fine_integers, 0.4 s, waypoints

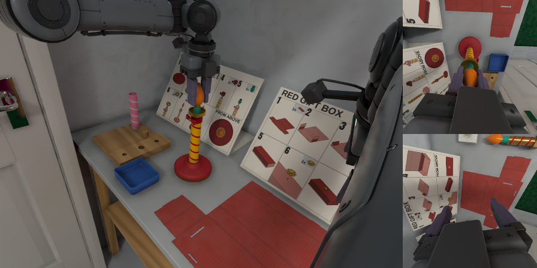R 425 -199 296, 33 4 -94, -89 -32 -33, 94. L 463 206 262, 0 0 -100, -99 15 0, 31. Base. Camera 33 -230 540, 61 58 -54, 72 -69 7
42547,-19936,29634,-23487,16789,-3643,9400,46318,20600,26178,20442,-23832,-30,3144,0,0,0

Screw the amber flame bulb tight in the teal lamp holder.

42588,-19917,29661,-23486,16789,-3642,9400,46362,20516,26169,14979,-27632,22,2564,24,18,0
